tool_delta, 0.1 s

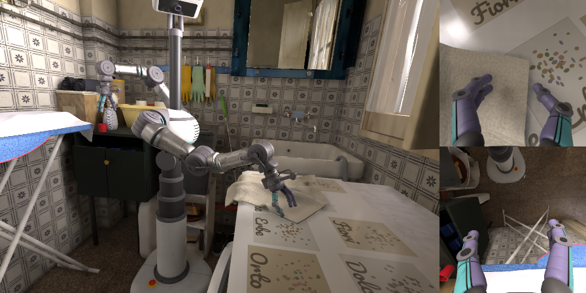R -489 72 923, 0 100 0, -15 0 -99, 83, tips 0 -50 96, 8 49 97, -8 49 97. L 203 291 525, 45 85 -29, -68 12 -72, 50, tips 0 31 96, 8 -30 96, -8 -30 97. Camera 316, 1 23 97, 100 -5 0

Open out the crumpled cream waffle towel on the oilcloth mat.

R500500500 L496501506500500500499t500501499i500500500m500500499
